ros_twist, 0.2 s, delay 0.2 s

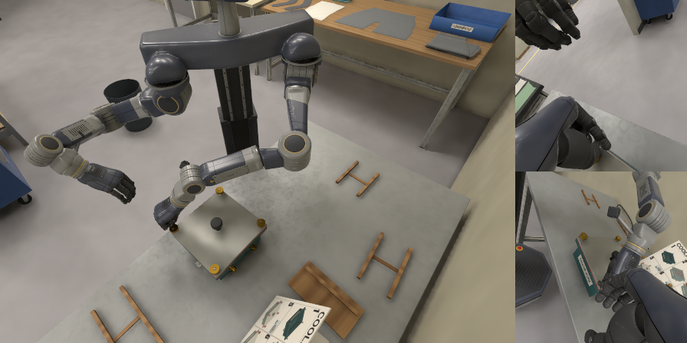R 265 -435 242, 0 -1 -100, 26 97 -1, 40, tips 15 19 124, 21 74 126, 4 74 125, -13 75 122, -28 76 109. L 334 -307 124, 0 0 -100, 0 100 0, 0, tips 8 -51 120, 18 -43 121, 6 -44 74, -10 -41 66, -21 -39 59. Base. Camera 857 -85 916, -64 10 -76, 22 97 -5

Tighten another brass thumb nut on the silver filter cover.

right_twist: {linear: {x: 0.000, y: 0.000, z: 0.000}, angular: {x: 0.00, y: 0.00, z: 0.00}}
right_gripper: {position: 0.040}
right_thumb: {thumb_x: 0.000, thumb_y: 0.000, thumb_z: 0.000}
right_index: {index_x: 0.000, index_y: 0.000, index_z: 0.000}
right_middle: {middle_x: 0.000, middle_y: 0.000, middle_z: 0.000}
right_ring: {ring_x: 0.000, ring_y: 0.000, ring_z: 0.000}
right_little: {little_x: 0.000, little_y: 0.000, little_z: 0.000}
left_twist: {linear: {x: -0.006, y: -0.002, z: 0.011}, angular: {x: 0.00, y: 0.00, z: 0.00}}
left_gripper: {position: 0.000}
left_thumb: {thumb_x: -0.002, thumb_y: 0.017, thumb_z: -0.002}
left_index: {index_x: 0.003, index_y: -0.017, index_z: 0.001}
left_middle: {middle_x: 0.000, middle_y: 0.000, middle_z: 0.000}
left_ring: {ring_x: 0.000, ring_y: 0.000, ring_z: -0.006}
left_little: {little_x: -0.001, little_y: 0.000, little_z: -0.005}
cmd_vel: {linear: {x: 0.000, y: 0.000}, angular: {z: 0.00}}
